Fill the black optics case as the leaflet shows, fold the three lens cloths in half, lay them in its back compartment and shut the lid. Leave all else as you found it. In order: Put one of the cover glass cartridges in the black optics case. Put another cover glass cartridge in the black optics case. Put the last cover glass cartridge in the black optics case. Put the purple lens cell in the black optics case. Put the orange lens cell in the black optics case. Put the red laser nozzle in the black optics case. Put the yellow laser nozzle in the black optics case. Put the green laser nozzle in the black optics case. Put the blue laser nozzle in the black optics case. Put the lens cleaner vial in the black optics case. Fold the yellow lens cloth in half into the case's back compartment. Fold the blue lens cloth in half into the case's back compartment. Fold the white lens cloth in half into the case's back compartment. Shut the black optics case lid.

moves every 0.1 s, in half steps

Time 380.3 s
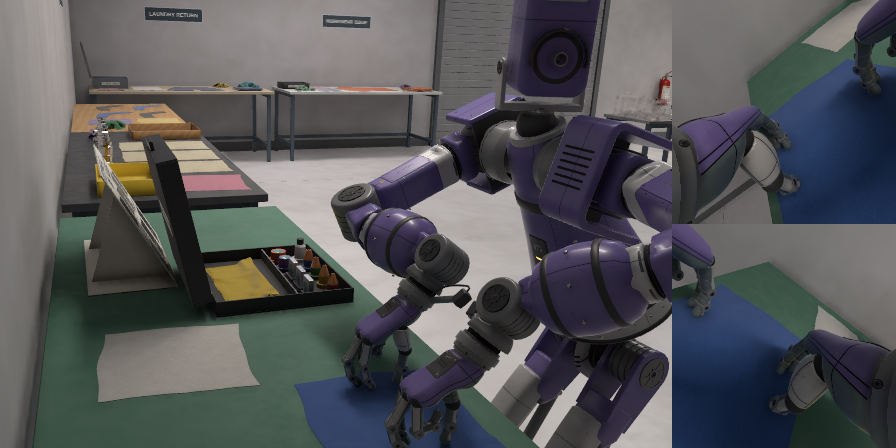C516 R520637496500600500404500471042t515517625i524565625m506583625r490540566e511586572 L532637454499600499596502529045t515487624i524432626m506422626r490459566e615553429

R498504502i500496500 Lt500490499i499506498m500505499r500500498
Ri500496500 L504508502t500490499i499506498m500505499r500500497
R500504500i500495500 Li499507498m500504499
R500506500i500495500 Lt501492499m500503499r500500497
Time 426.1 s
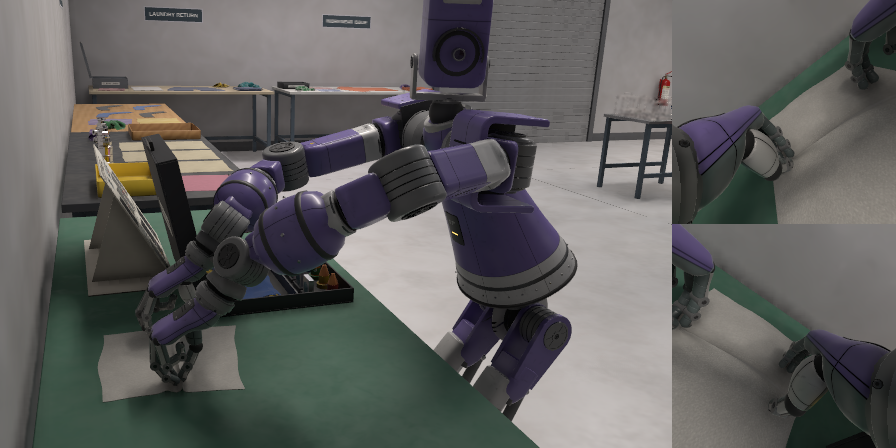C516 R424636535499600500404499472050t515514624i524579625m506579625r490540566e471572613 L436637494499600500596501528000t516461623i523448625m506451624r490457556e525553489

hold
R500506500
R500512500
R500516500
R500516500
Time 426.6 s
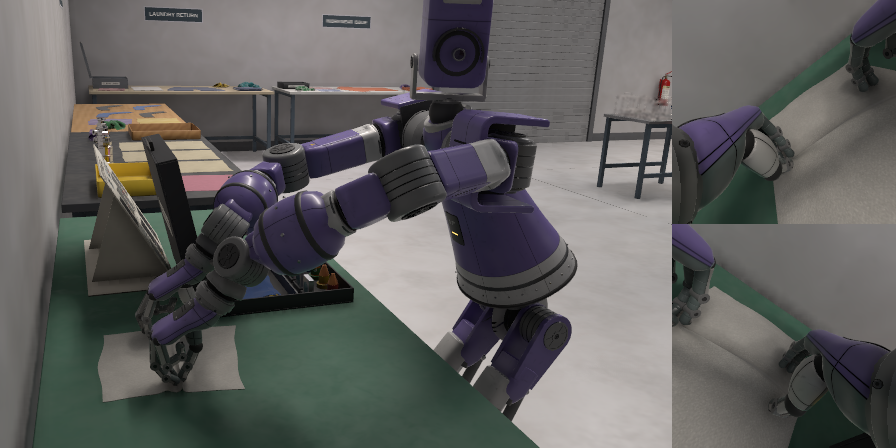C516 R424637535499600500404499472050t515514624i524579625m506579625r490540566e472573612 L436637494499600500596501528000t516461623i523448625m506451624r490457556e525553489

R502516500
hold
R502512500500500500500
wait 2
R502510500t501500501
hold
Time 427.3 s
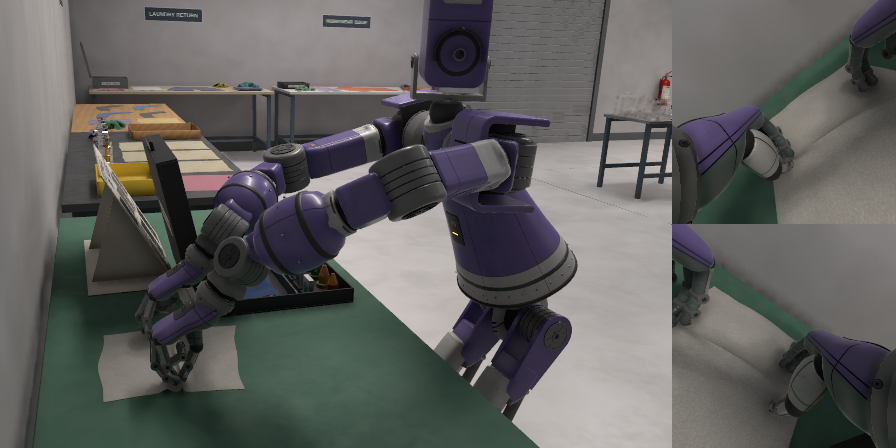C516 R424637535499600500404499472050t514514624i524579625m506580625r490540566e472573612 L436637494499600500596501528000t516461623i523448625m506451624r490457556e525553489

Rt502500501
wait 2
R500510500
R500510500500500500500
hold
R500510500500500500500
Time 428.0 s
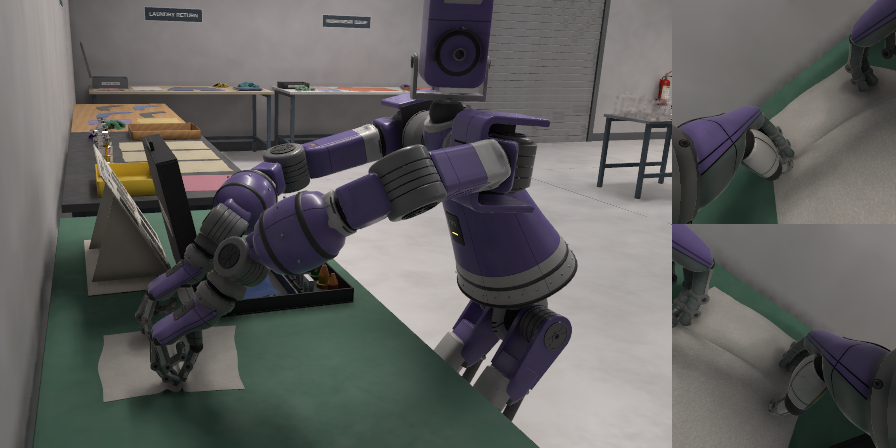C516 R424637535500600499404500472050t514514625i524579625m506579625r490540566e472573612 L436637494499600500596501528000t516461623i523448625m506451624r490457556e525553489

Rt503500500
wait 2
Rt501503500i500497500m500497500
Rt501505500i500495500m500495500
hold
Ri500495500m500495500
Rt501505500i500496500m500495500
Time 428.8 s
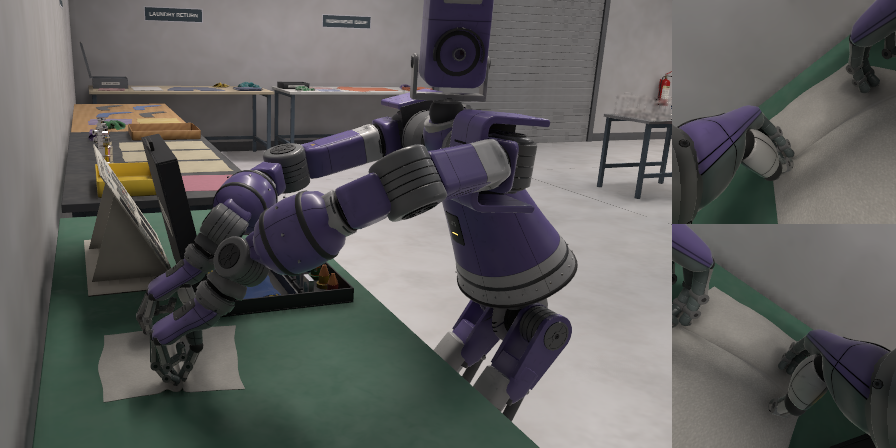C516 R424637535500600499404500472046t514515625i524575625m506576625r490540566e472573612 L436637494499600500596501528000t516461623i523448625m506451624r490457556e525553489

hold
Rt501506499m500498499
Rt501515498i499492499m500495499r500500498
Rt502524495i499488497m500491497r500500497
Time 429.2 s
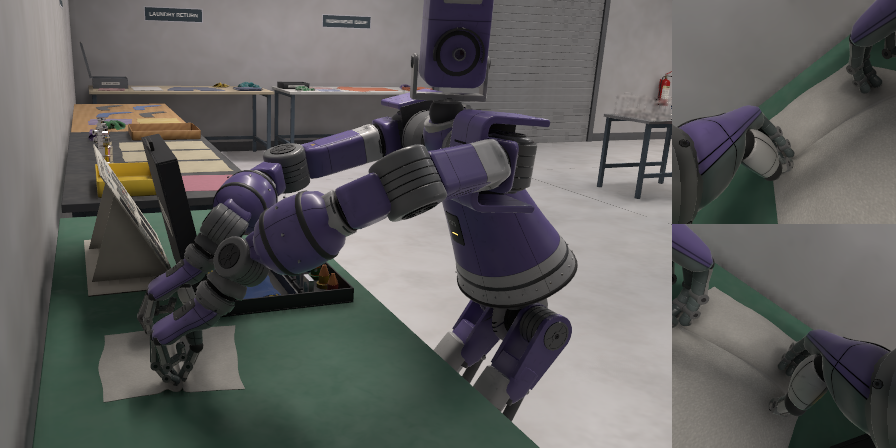C516 R424637535500600499404500472041t515518624i524574626m506572624r490540566e472573612 L436637494499600500596501528000t516461623i523448625m506451624r490457556e525553489

Rt502524495i499486497m500490497
R504510502i499486497m500492498r500500497
Rt500502500i499492499m500497500r500500497 Li499506498
R504510500t499495502i500495500m500499501
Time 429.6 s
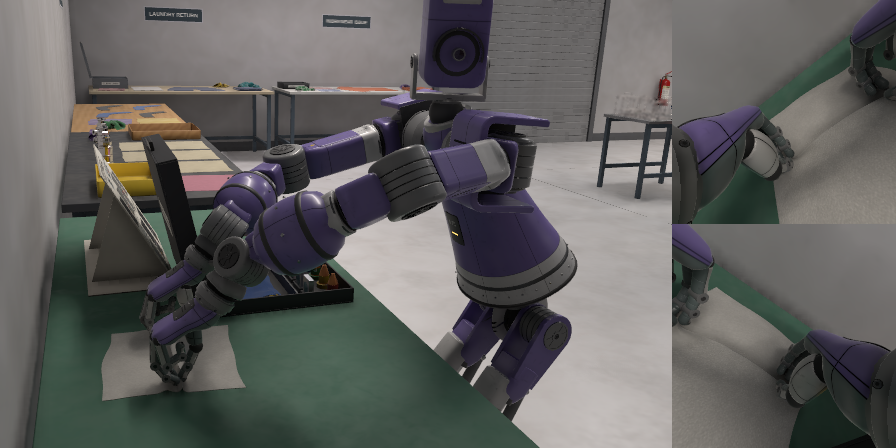C516 R424638535499600499404499472008t516540620i523564624m506562622r490540562e472573612 L436637494499600500596501528000t516461623i523448625m506451624r490457556e525553489

Rt499492503i500497501m500501502r500500497
Rt499493503i500498501 Lt501490497m500505498
Rt500495502r500501498 Li498506498
Ri500498500m500500501
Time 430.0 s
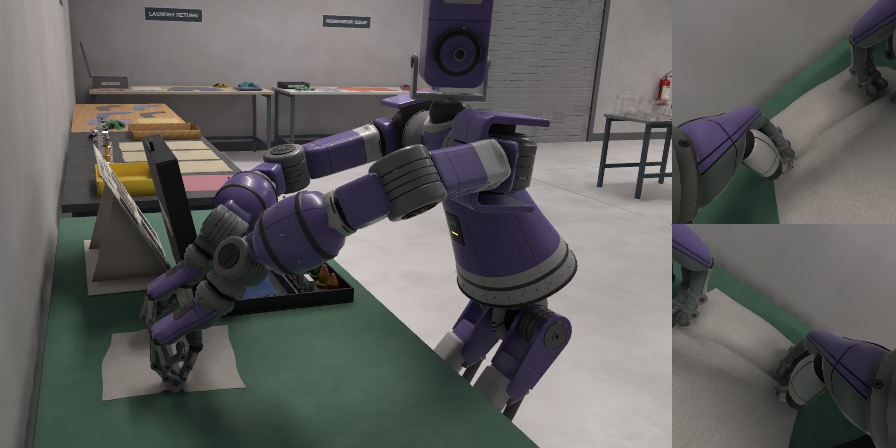C516 R423637535499600499404499472015t515533623i523563625m506563624r490541558e472573612 L436637494499600500596501528000t516461623i523449625m506451624r490457556e525553489

Rt500497501r500501501 Li498507498
Rr500500503
Rt500496501r500500504 Lt501489496m500505497
R506512502500498502500 Li499507497
R506510502498498504500r500500502 Lm499506497
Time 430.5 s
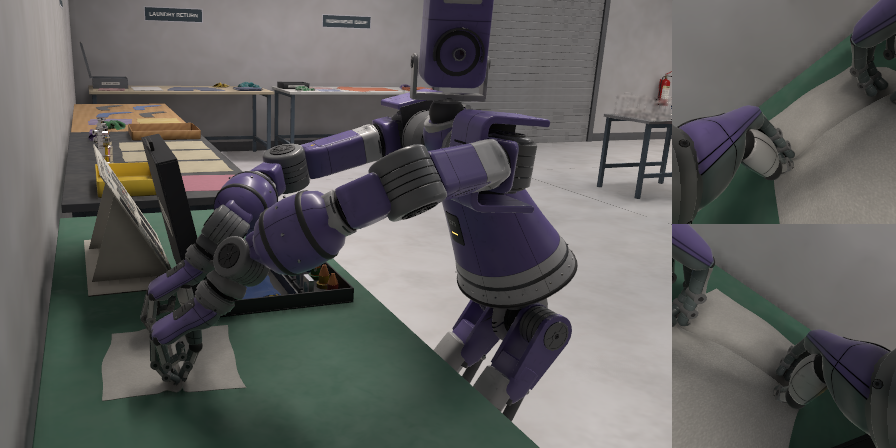C516 R424637535497600498404497472015t516533623i523563625m506563625r490541562e472573613 L436637494499600500596501528000t516462623i524450625m507451624r490457556e525553489

R504510500500500502500r500499502 Lt501488496
R504510500i500499500
hold
Rr500500501
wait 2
Rt500497501i500498500m500499500
Rt500501500i500496499m500497499r500500499
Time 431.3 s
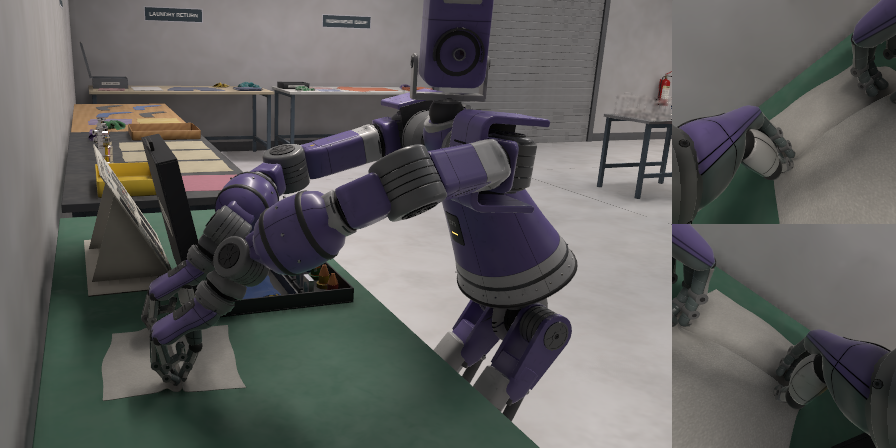C516 R424637535496600498404496472014t515534623i523563625m506563625r490540565e472573613 L436637494499600500596501528000t516461623i524450625m505451624r490457556e525553489

R502508500t501506498i499494498m500495498r500500497
Rt501509498i499492498m500494498
R502506502r500500497
Rr500500497
